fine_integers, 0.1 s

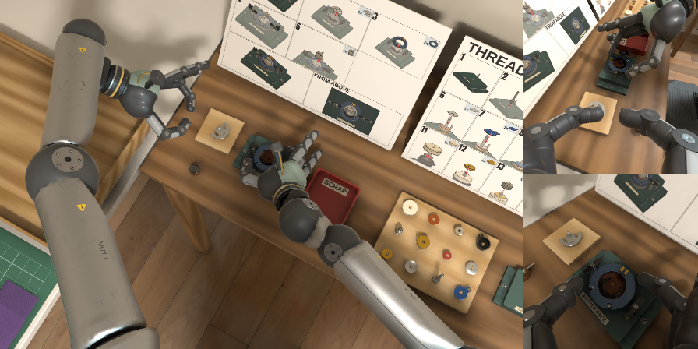R 572 300 52, 57 51 -64, 68 -73 2, 64, tips 0 -42 145, 23 101 131, 0 39 146, -23 101 131. L 565 459 125, 17 -80 -57, -98 -19 -1, 15, tips 0 17 129, 23 -103 129, 0 -15 130, -23 -103 129. Camera 158 120 1271, 29 14 -95, 40 -91 -1
57156,29986,5219,-24253,-9658,-11457,6363,0,-4199,14476,2303,10095,13071,0,3934,14611,-2303,10096,13070,56481,45891,12456,18203,-15067,9650,1495,0,1740,12853,2303,-10252,12893,0,-1525,13047,-2303,-10257,12899

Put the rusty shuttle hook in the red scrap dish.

57205,29956,4897,-24262,-9639,-11478,6411,0,-4202,14477,2303,10285,12880,0,3973,14614,-2303,10285,12880,56488,45884,12472,18204,-15062,9650,1501,0,1754,12862,2303,-10279,12857,0,-1517,13076,-2303,-10265,12889
